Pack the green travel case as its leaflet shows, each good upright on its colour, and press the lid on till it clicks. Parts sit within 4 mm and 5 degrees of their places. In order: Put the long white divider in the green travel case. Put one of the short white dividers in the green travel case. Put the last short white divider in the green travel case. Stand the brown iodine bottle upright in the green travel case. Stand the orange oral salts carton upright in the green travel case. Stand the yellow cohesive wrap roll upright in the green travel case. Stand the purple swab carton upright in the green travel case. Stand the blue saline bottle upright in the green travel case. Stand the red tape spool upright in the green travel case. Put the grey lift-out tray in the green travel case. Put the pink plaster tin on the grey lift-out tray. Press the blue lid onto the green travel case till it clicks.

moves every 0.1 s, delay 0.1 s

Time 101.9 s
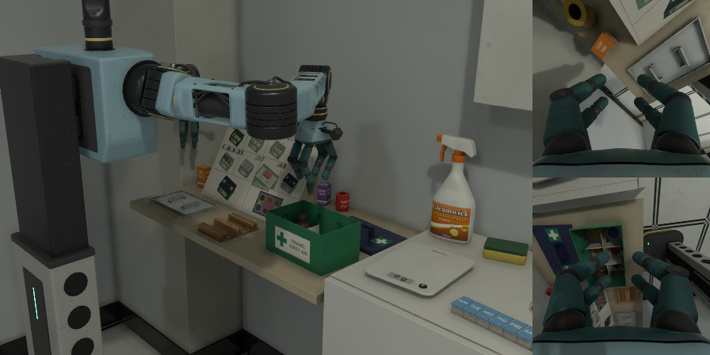C518 R527603582500600500418501443029t519477631i519523631m481523631r481477631e502551509 L436623731495600506496506400041t519529631i519472631m481472631r481528631e365553707

L515533532500547504500e533512496
L513530529500542503500e532511495
L511524524501535503500
L507515516501523501500
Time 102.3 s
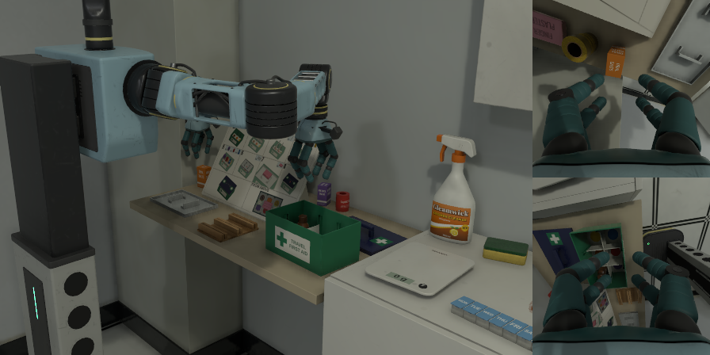C518 R528602581500600500417500445029t519477631i519523631m481523631r481477631e502550509 L441634742494600507447503415044t519530631i519470631m481470631r481530631e376557707

hold
hold
hold
hold
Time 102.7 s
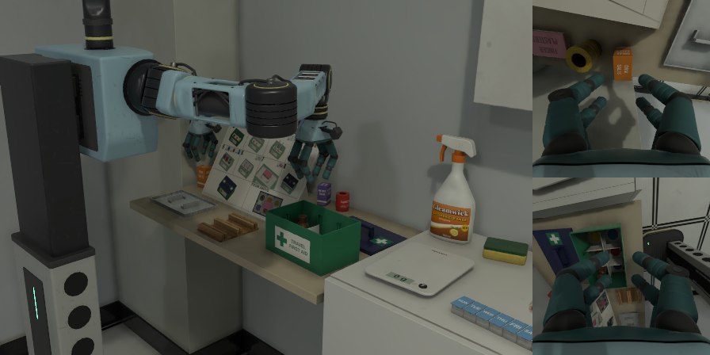C518 R527603581500600500417500445029t519477631i519523631m481523631r481477631e502550509 L443637745495599509435503424044t519530631i519470631m481470631r481530631e381559706

hold
L497508500
L496516500501499500500
L496525500
L497527499
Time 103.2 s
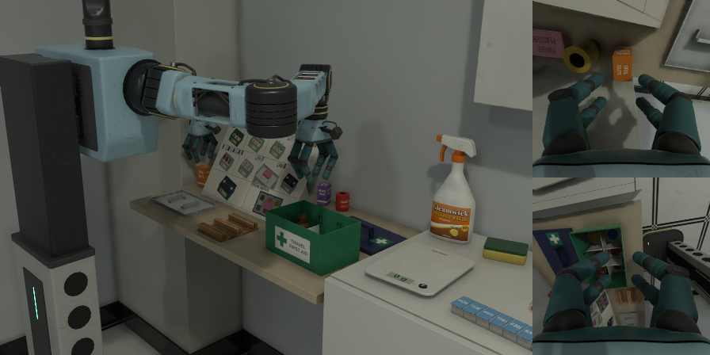C518 R528603581500600500417500445029t519477631i519523631m481523631r481477631e502550509 L442639745495599509435504424044t519530631i519470631m481470631r481530631e381560706

L498520499500499500500
L499510499
hold
hold
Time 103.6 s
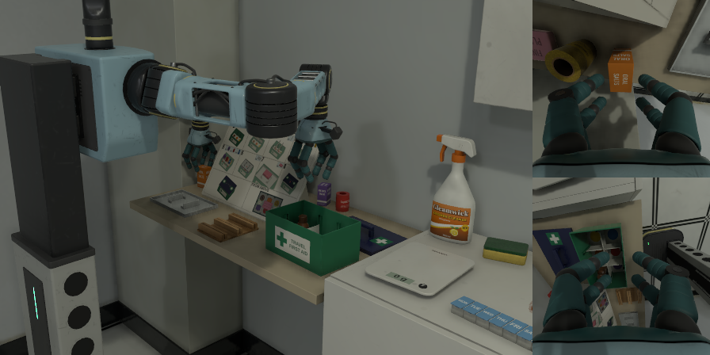C518 R528603581500600500417500445029t519477631i519523631m481523631r481477631e502550509 L442646745494599509436504423044t519530631i519470631m481470631r481530631e382564705

Lt500494500i500506500m500506500r500494500
Lt500488500i500512500m500512500r500488500
Lt500488500i500512500m500512500
Lt500497499i500505499m500505499r500496499
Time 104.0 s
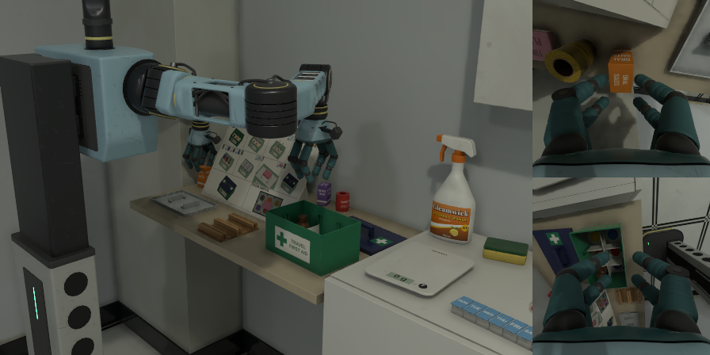C518 R527603581500600500417500445029t519477631i519523631m481523631r481477631e502550509 L442646745494599509436504423030t519522631i519476631m481477631r481523631e383564705

Lt500487495i500521492m500520492r500481493
Lt500476488i500537480m500534481r500467482
Lt500469483i500544470m500540472r500460473
Li500543471m500527480r500473480
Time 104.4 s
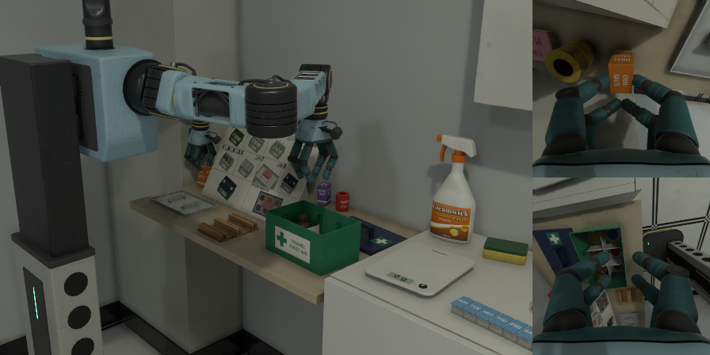C518 R528603581500600500417500445029t519477631i519523631m481523631r481477631e502550509 L442646745494599509436504423023t519519630i519480631m481495625r481506625e382564705

Lt500470485i500545470m500526481r500473481
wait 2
L496489494
L492477486500498500500
L485466471501495499500
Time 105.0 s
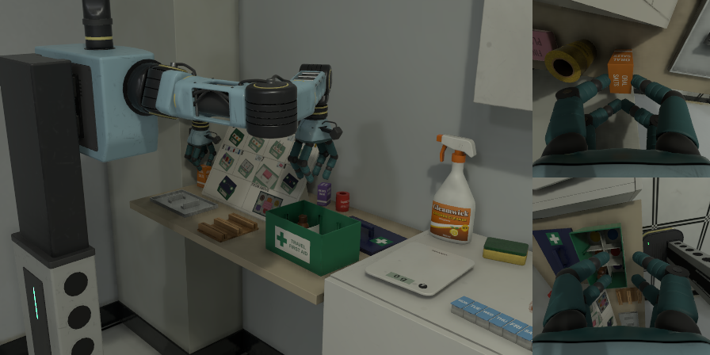C518 R528603581500600500417500445029t519477631i519523631m481523631r481477631e502550509 L442646744494599509436504423022t519518629i519480631m481495625r481505625e382563705

L480461455502493499500
L482461441502492498500
L489464433503491498500
L498468428503491498500
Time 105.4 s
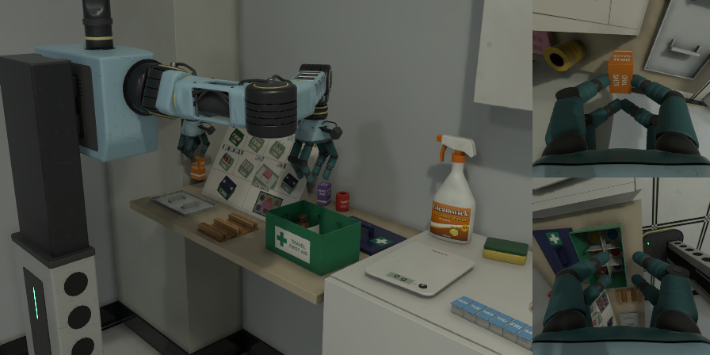C518 R527602581500600500417500445029t519477631i519523631m481523631r481477631e502550509 L437634732495599512441507419022t519518629i519480631m481495625r481505625e369556707

L504471426503491499500
L508472424503491499500
L509472424503491498500e520490501
L509472423503491498500
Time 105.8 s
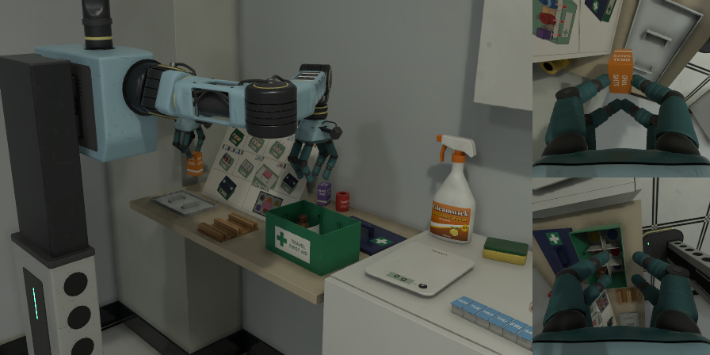C518 R527603581500600500417500445029t519477631i519523631m481523631r481477631e502550509 L438624708496599516450512414022t519518629i519480631m481495625r481505625e365553707

L508473424503492498500
L508473424504492498500
L507474427504492498500
L506478438503493498500
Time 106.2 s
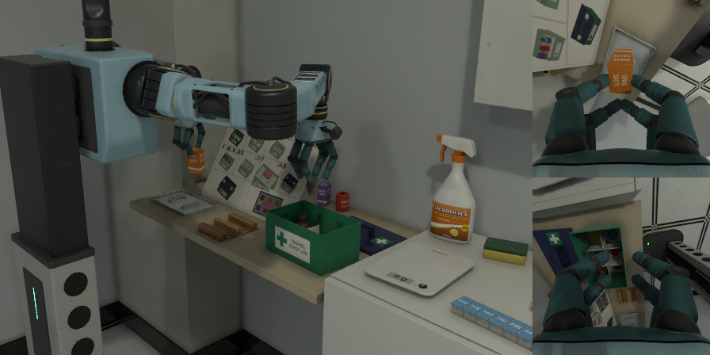C518 R527603581500600500417500445029t519477631i519523631m481523631r481477631e502551509 L442614683498598521459518411022t519518629i519480631m481495625r481505625e376550707

L504483453502494498500
L502490472
L500495486
hold
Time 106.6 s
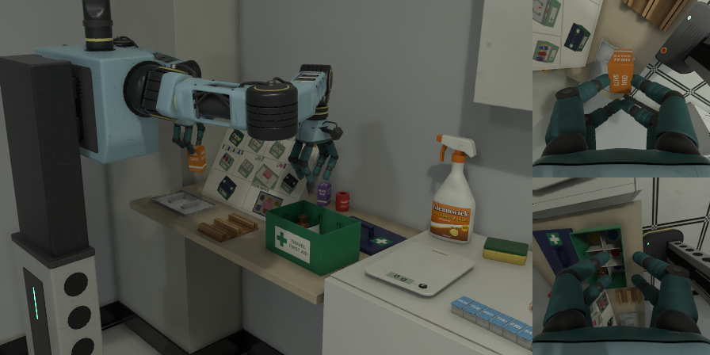C518 R528603581500600500417500445029t519477631i519523631m481523631r481477631e502551509 L444608665498597524466522409022t519518629i519480631m481495625r481505625e389547704

hold
Li500545469
hold
B502498496
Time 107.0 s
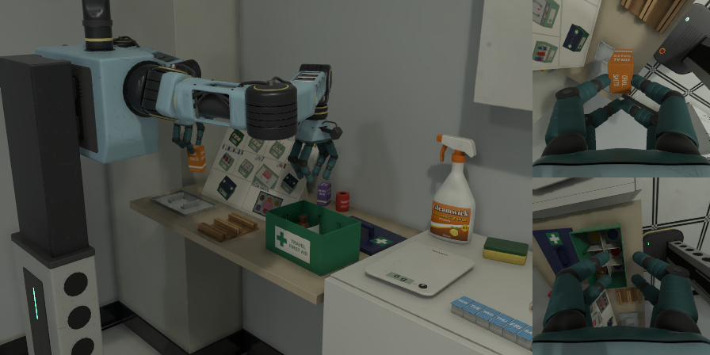C518 R528603581500600500417500444029t519477631i519523631m481523631r481477631e502551509 L444608664498597524466522408022t519518629i519480631m481495625r481505625e390547704

B507493486
B513484472
B520475457
B526468444
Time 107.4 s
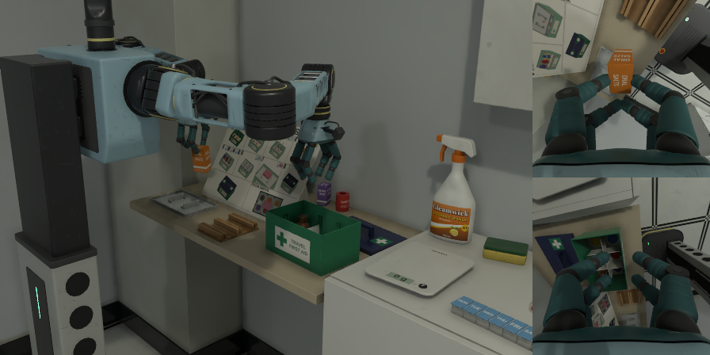C518 R530602576501600499415500448029t519477631i519523631m481523631r481477631e503551505 L450608662500597523463522410022t519518629i519480631m481495625r481505625e398547704

B531462434
B534458427
B535456424
B535456423
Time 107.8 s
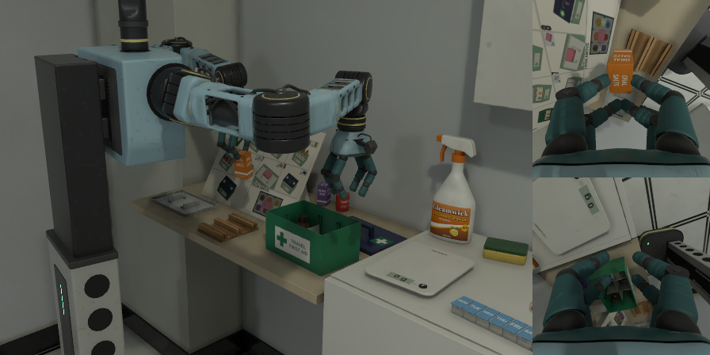C518 R547603549500600499407500464029t519477631i519523631m481523631r481477631e506551484 L483608648503597523447521418022t519518629i519480631m481495625r481505625e439547698

B533457426
B531461432
B527467442
B522474454
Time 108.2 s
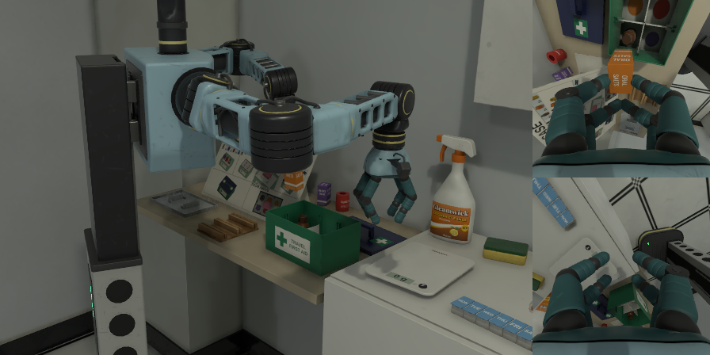C518 R558603513500600500401500484029t519477631i519523631m481523631r481477631e504551459 L517608624508597522431522431022t519518629i519480631m481495625r481505625e483547682

B515482469
B507491484
hold
hold
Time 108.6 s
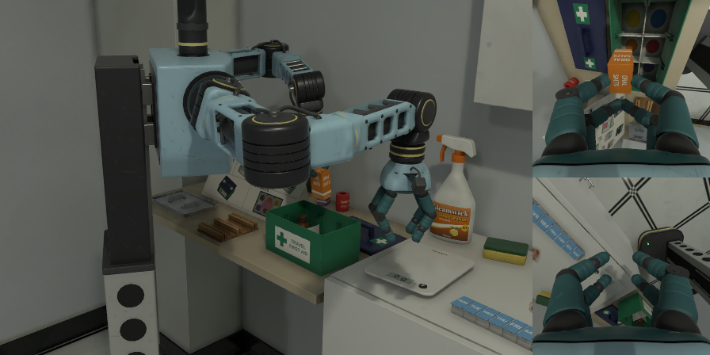C518 R561603496500600500400500494029t519477631i519523631m481523631r481477631e501551447 L530608610510597522425522438022t519518629i519480631m481495625r481505625e503547672

Lt500471486i500545468
hold
hold
hold
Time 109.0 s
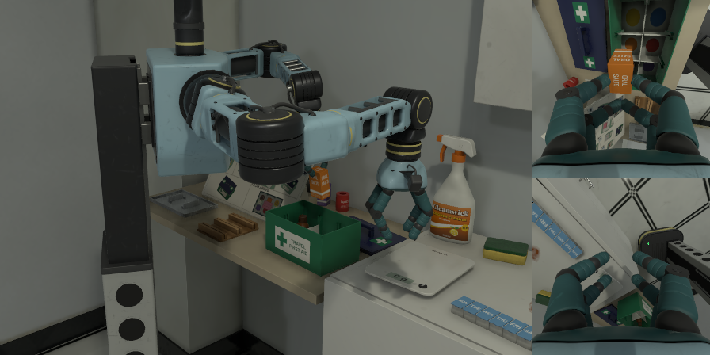C518 R560602497500600499400500494029t519477631i519523631m481523631r481477631e501551448 L529608611510597521425522438022t519518630i519480631m481495625r481505625e503547672

hold
hold
hold
hold
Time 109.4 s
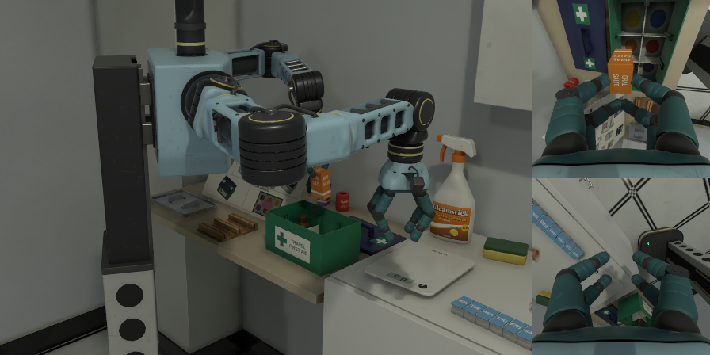C518 R560603497500600500400500494029t519477631i519523631m481523631r481477631e501551447 L530608610510597521425522438022t519518630i519480631m481495625r481505625e503547672

hold
L499509501
L500517502
L500524502
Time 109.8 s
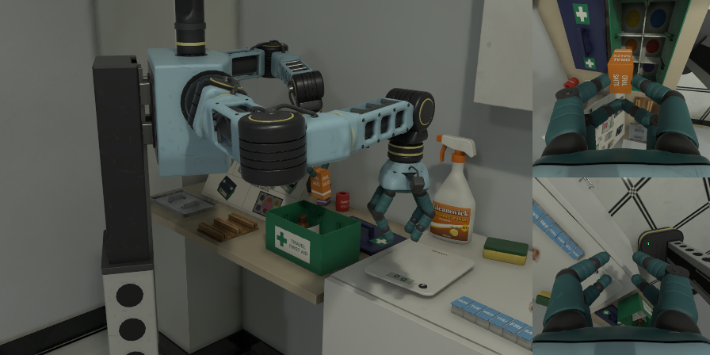C518 R560603497500600500400500494029t519477631i519523631m481523631r481477631e501551448 L530608610510597521425522438022t519518630i519480631m481495625r481505625e503548672

L500523502
L499516501
L499508501500500500500
hold
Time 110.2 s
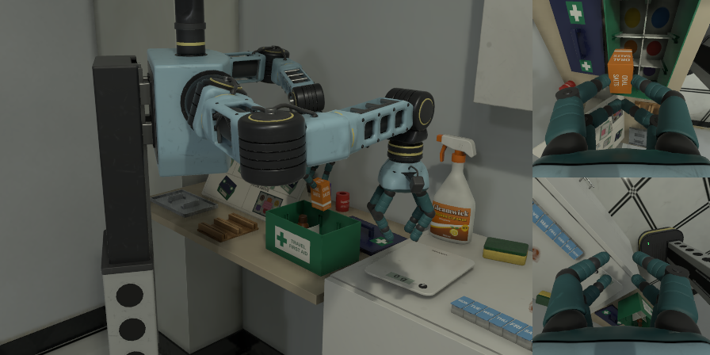C518 R560603497500600500400500494029t519477631i519523631m481523631r481477631e501551448 L530616611510597522425522438022t519518630i519480631m481495625r481505625e503551672

hold
hold
L499511502499500499500
L499523503
L499535503499501499500
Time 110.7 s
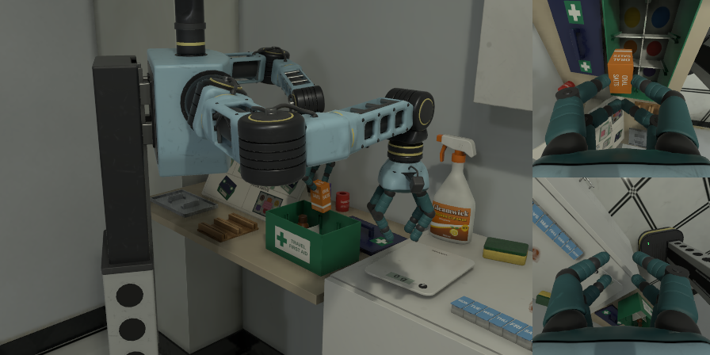C518 R560603497500600500400500494029t519477631i519523631m481523631r481477631e501551448 L530617611510597521425522438022t519518630i519480631m481495625r481505625e503552672

L499541502
L499545501
L499546500
L498541500
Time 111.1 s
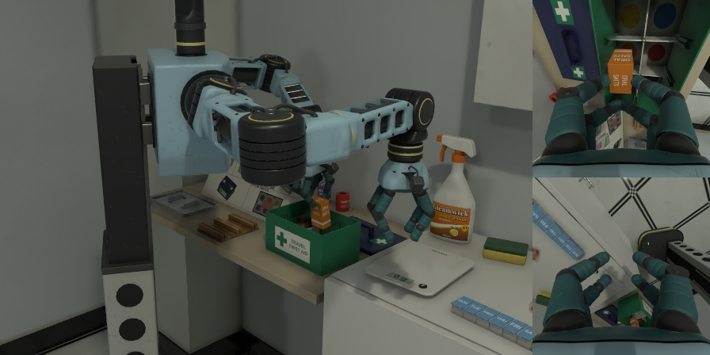C518 R560603497500600500400500494029t519477631i519523631m481523631r481477631e501551448 L531630611511597521424522438022t519518630i519480631m481495625r481505625e503558671

L498535501
L499526501
L499518501
L499510501
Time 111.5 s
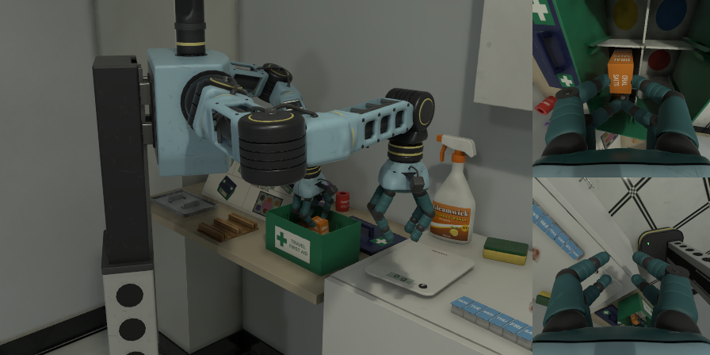C518 R560603497500600500400500494029t519477631i519523631m481523631r481477631e501551447 L530643611511597521424522438022t519518630i519480631m481495625r481505625e504564669

hold
Lt500472487i500546467
hold
hold
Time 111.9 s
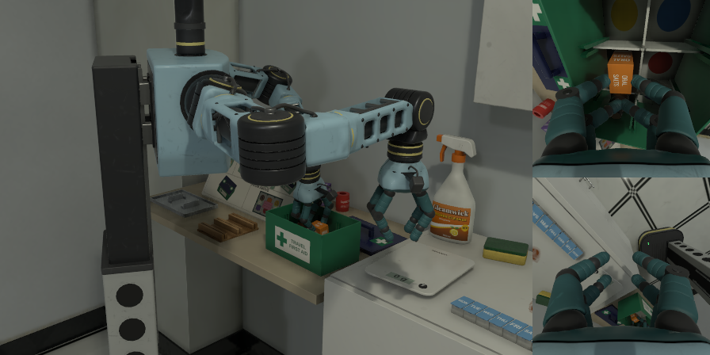C518 R560603497500600500400500494029t519477631i519523631m481523631r481477631e501551448 L530645611511597521424522438022t519518630i519480631m481495625r481505625e504565669

hold
Lt500478491i500537478m500521486r500479486
Lt500492498i500514495m500508496r500492496
Lt500501500i500499500m500499500r500501500
Lt500503500i500497500m500497500r500503500
Lt500505500i500496500m500495500r500505500
L499500500t500507501i500495500m500487503r500512503
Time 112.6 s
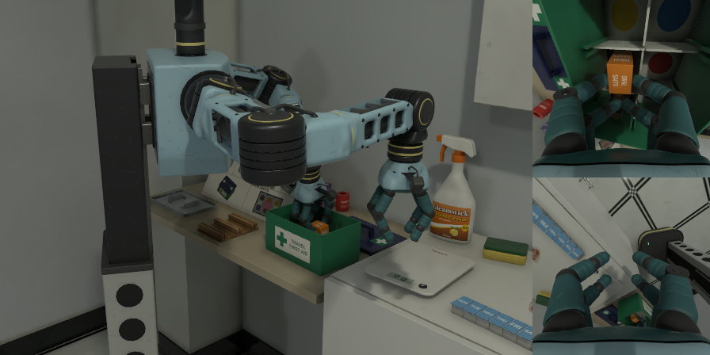C518 R560603497500600500400500494029t519477631i519523631m481523631r481477631e501551448 L530646611511597520424522438028t519521630i519476631m481493626r481508626e503565669

Lt500507501m500485504r500514504
Lt500502501i500499500m500486504r500513504
Lm500491503r500509503
Lt500499500m500494502r500506502
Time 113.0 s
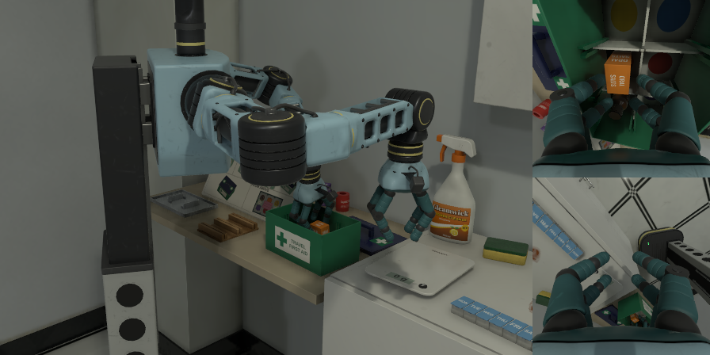C518 R560603497500600500400500494029t519477631i519523631m481523631r481477631e501551448 L530646611511597521424522438038t519527631i519473631m481479630r481521630e504565669

hold
hold
hold
L498487501r500501500
L498473502500499500500
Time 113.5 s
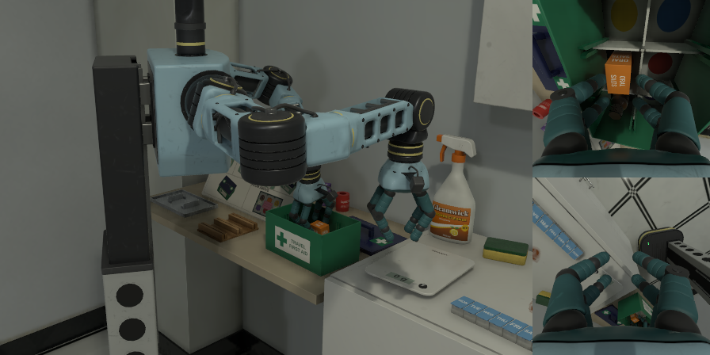C518 R560603497500600500400500494029t519477631i519523631m481523631r481477631e501551448 L531646611511597521424522438037t519526631i519473631m481475631r481525631e504565669

L496461506501496501500
L493457513503491502500
L490452527504483502500
L488447539504476503500
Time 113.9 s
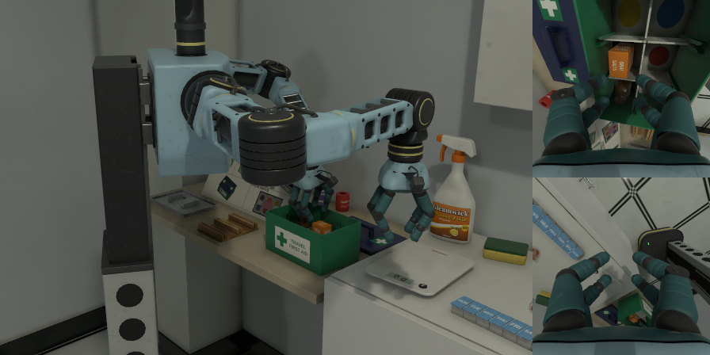C518 R560603497500600500400500494029t519477631i519523631m481523631r481477631e501551448 L530635613510597522427522436037t519526631i519473631m481474631r481526631e503560671

L491441545500474502500
L495436546496476501500t500502500i500498500m500497500r500503500
L498433545493478500500
L499434545491479500500t500502500
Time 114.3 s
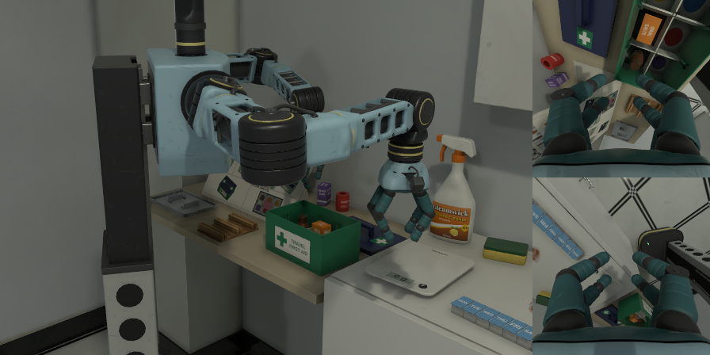C518 R560603497500600500400500494029t519477631i519523631m481523631r481477631e501551448 L527616626502597523446521419037t519526631i519473631m481474631r481526631e493552682

L495442549491479499500r500501500
L489452554492479499500
L480465561493477498500
L472476566493476497500
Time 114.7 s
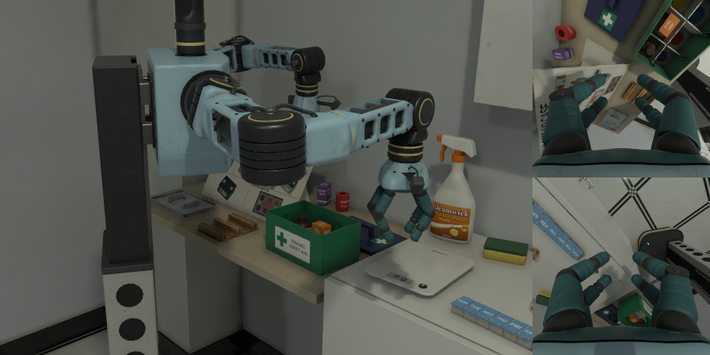C518 R560603497500600500400500494029t519477631i519523631m481523631r481477631e501551447 L525596642499599513467512406040t519528631i519472631m481472631r481529631e475546691

L466484570493475496500
L462489572494475496500
L462490573494475497500
L462491573494475498500e434511491
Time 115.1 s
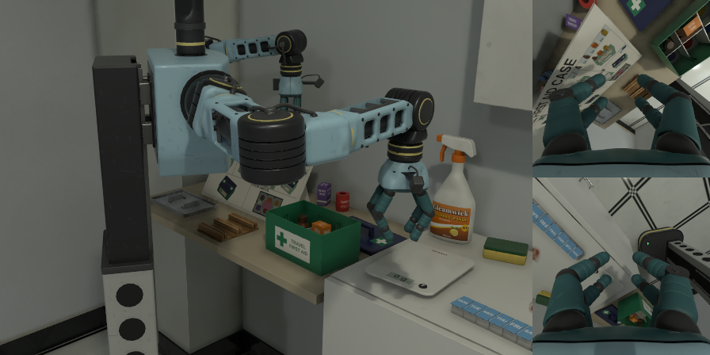C518 R560602497500600500400500494029t519477631i519523631m481523631r481477631e501551447 L516589664502600504495504400040t519528631i519472631m481472631r481529631e447548696

L462491573494475499500e445512486
L462492573494474499500e457511486
L461494572495471500500e466510487
L461497572496469501500e474508489
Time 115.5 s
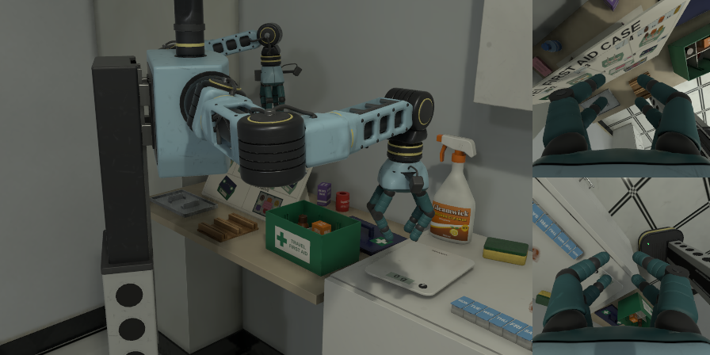C518 R560603497500600500400500494029t519477631i519523631m481523631r481477631e502551448 L503586688504600496524495403041t519528631i519472631m481472631r481529631e427552692

L460500572497465503500
L460503572498463504500
L460504571500461505500
L460504571501461505500
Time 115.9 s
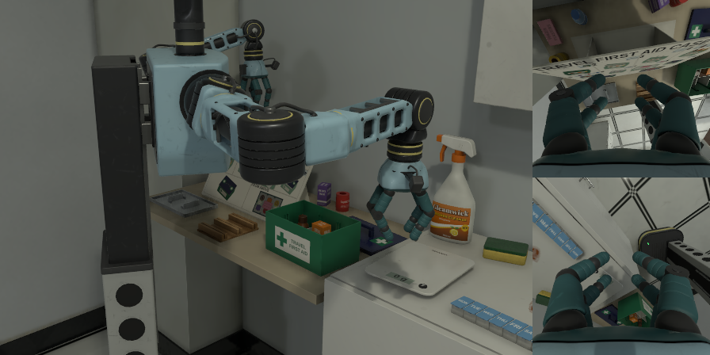C518 R560602497500600500400500494029t519477631i519523631m481523631r481477631e502551448 L490586712505600492558491419041t519528631i519472631m481472631r481529631e420554688

L460504571501460506500
L460504571501460505500
L461506569501461505500
L463510566502465505500
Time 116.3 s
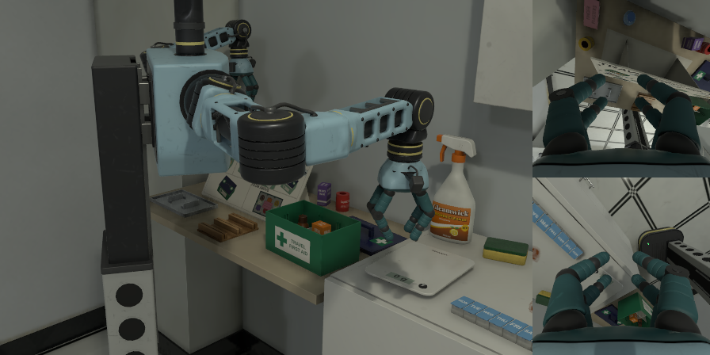C518 R560602497500600500400500494029t519477631i519523631m481523631r481477631e502551448 L477587735503600492588494454041t519528631i519472631m481472631r481529631e422552689

L470521557502473504500
L477534546502483503500
L487551532502495501500
L494564521502505499500
